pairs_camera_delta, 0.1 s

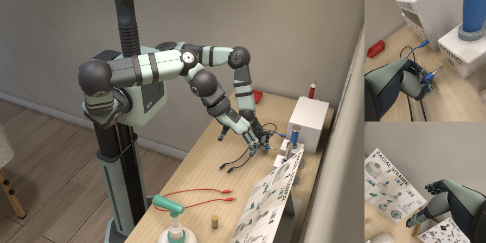R 153 61 928, 4 79 61, 88 26 -39, 81, tips 13 -10 103, 18 89 104, 3 90 105, -11 90 102. L 384 122 1520, 25 91 33, -47 42 -78, 2, tips 15 -28 90, 16 -48 92, 6 -38 53, -8 -36 47. Base. Camera 1073, -4 -79 -61

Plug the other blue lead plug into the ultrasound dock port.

R: position x=+0 y=+0 z=+0 rotation rx=-0.1 ry=+0.0 rz=+0.0 | L: position x=+8 y=+4 z=-5 grip=-2 thumb thumb_x=+3 thumb_y=-22 thumb_z=-15 index index_x=+5 index_y=+22 index_z=-19 middle middle_x=+0 middle_y=+0 middle_z=+0 ring ring_x=+0 ring_y=+1 ring_z=+1 | base forward=+0 left=+0 turn_left=+0.0
